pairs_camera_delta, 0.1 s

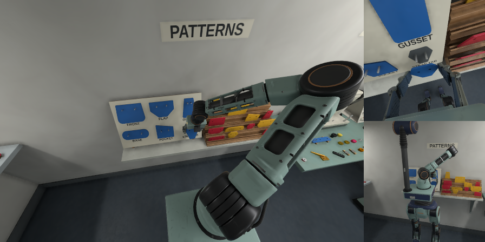R 67 60 779, -4 38 93, 99 -12 10, 84. Base. Head -10 48. Camera 772, 0 -67 -74

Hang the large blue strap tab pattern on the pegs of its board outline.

position x=-1 y=-5 z=+9 rotation rx=+0.4 ry=-0.2 rz=+0.1 grip=-12 | base forward=+0 left=+0 turn_left=+0.0
